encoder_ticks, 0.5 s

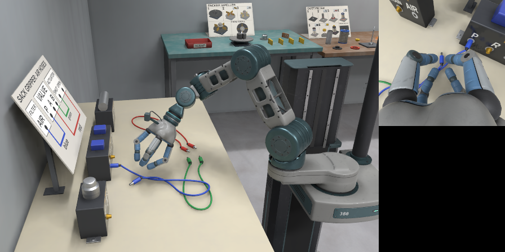R joints 96 41 27 106 -47 24 88, -106 -611 77, 33 -60 -73, -87 12 -49, 32, tips 0 -26 157, 24 0 157, 0 25 157, -25 0 157. Torso joints 546. Base. Camera 970 -612 747, -88 13 -45, 15 99 0
3142,2516,2360,3259,1517,2323,3047,32,0,-26,157,24,0,157,0,25,157,-25,0,157,546,0,0,2048

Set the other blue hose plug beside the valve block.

3114,2482,2440,3204,1560,2270,3058,37,0,-27,158,28,0,158,0,28,158,-28,0,158,546,0,0,2048
